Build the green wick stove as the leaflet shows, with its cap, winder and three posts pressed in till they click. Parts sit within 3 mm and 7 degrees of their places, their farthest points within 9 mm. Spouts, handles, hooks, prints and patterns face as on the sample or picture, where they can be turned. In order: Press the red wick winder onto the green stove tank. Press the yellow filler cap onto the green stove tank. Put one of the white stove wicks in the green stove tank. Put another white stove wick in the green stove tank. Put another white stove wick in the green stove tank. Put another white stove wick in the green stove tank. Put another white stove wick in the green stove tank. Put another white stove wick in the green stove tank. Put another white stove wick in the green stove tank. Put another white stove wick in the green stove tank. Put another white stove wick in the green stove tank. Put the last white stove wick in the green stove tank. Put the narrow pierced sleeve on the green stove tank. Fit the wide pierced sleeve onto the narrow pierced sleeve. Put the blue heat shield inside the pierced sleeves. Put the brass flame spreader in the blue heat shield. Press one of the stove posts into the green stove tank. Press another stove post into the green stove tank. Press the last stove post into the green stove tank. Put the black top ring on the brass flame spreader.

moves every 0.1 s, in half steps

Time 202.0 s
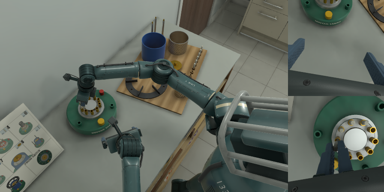C554 R435742410476597502511500599009e523697419 L479719359476576561593500537110e502687252

hold
hold
R500516500503500500500e500496500
R500532500
R500536497
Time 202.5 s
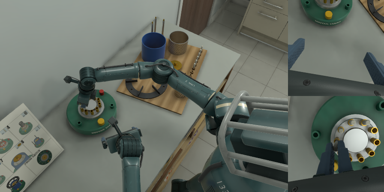C554 R435747410476597503511499599009e523697419 L479719359476576561593500537110e502687252

R500534500
R500532500
R500532500
R500532500
R500532500
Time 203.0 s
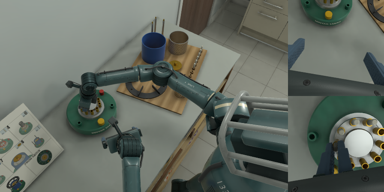C554 R435754410475597503510499599009e523700420 L479719359476576561593500537110e502687252

R500522500
hold
hold
R500506500501500499510
R500504500
R500502500
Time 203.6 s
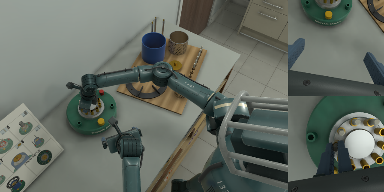C554 R435756410475597504511499599009e523701420 L479719359476576561593500537110e502687252

R499498501
R500486500
R501470501
R509456506
R521454513
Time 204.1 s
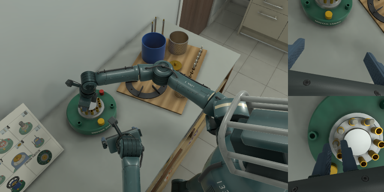C554 R436750411476597504511499599019e523699420 L479719359476576561593500537110e502687252

R547466529499500499500
R575484546
R592500557e584494577
R597506559500500497503
R599510559499500496500
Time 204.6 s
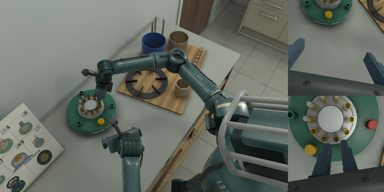C554 R454746422476597504511499599020e541697436 L479719359476576561593500537110e502687252

R598512557
R597512559500500497500
R597512559500500497500
R597512559499500496500
R598512560
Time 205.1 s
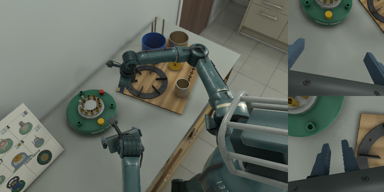C554 R480749438478598503511499599022e566701448 L479719359476576561593500537110e502687252

R597510559
R597510559500500497500
R597512559
R597512559500500497500
R597510559
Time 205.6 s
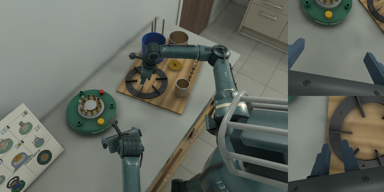C554 R506752453480598503511499599022e591705450 L479719359476576561593500537110e502687252

R597510559500500497500e583518484
R597512559499500496500
R597512559
R598512560
R595510560500500497500
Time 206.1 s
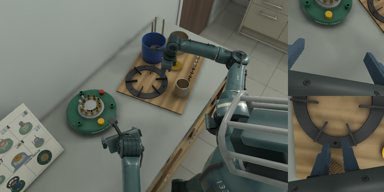C554 R529755467482598502510500599022e612709445 L479719359476576561593500537110e502687252

R595510560e556510474
R597510559e552516473
R597510559500502497500
R597512559
R595512560
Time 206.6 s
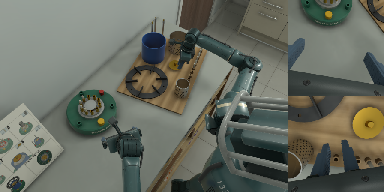C554 R557758484484599501511500599022e625711439 L479719359476576561593500537110e502687252

R595514560501500499500
R591518556500500497500e517504489
R581526549500500497500e508506494
R554528534e506508494
R528526520
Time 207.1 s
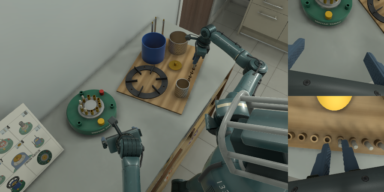C554 R578763498485599501511501599022e629712436 L479718359476576561593500537110e502687252

R511516508501500499500
R503506503
hold
hold
hold
hold
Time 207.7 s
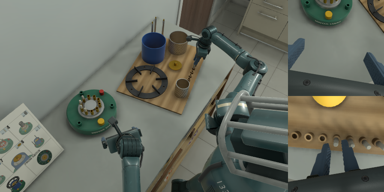C554 R580766499486599502511500599022e630713435 L479719359476576561593500537110e502687252

R499516499
R499530499
R499534499
R500528500501500499478
R500516500
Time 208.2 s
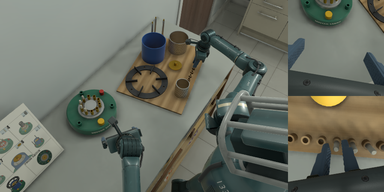C554 R580772498486599502511500599021e629714435 L479719359476576561593500537110e502687252

R500506500
hold
R500498500
R500484500
R497468497
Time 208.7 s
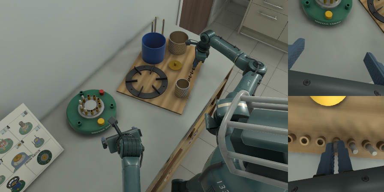C554 R580771499487599502511499599008e629714435 L479719359476576561593500537110e502687252

R484456490
R469454480
R442458462500494500500e492498506
R418468447499488501500
R405476440499486501500
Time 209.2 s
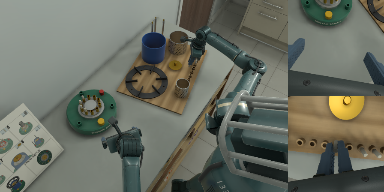C554 R568761491486599502507499600008e628712437 L479719359476576561593500537110e502687252

R405482437500488500500
R403482436500490500500
R402482437499490501500
R403482439499490501500e446494529
R403482439500488500500e442498527
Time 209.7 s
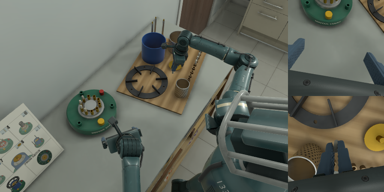C554 R545756476486599500498499600008e618709443 L479719359476576561593500537110e502687252

R403482439500488500500
R402482437499490501500
R403486439497490500500
R403484439500488500500
R403482439500490500500
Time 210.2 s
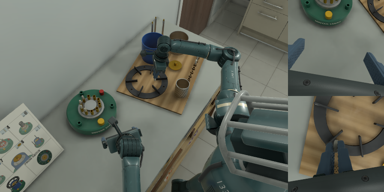C554 R520752460486599498488500599008e598706449 L479719359476576561593500537110e502687252

R405482437500490500500
R403484439500490500500
R403484439499488501500
R403482439499488501500
R405482440500490500500
